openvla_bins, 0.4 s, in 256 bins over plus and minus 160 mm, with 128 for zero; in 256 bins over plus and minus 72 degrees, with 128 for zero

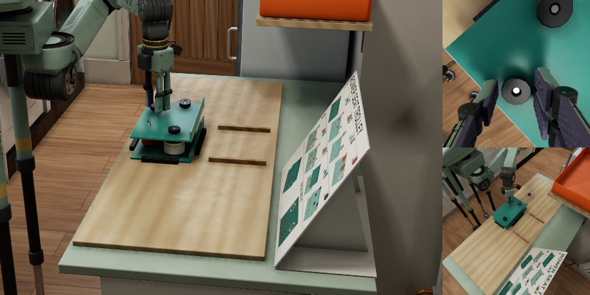R -168 -117 1903, -2 91 42, 72 31 -62, 36. Base. Camera 796, 2 -91 -42

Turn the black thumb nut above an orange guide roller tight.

128 128 128 130 70 101 50 128 128 128
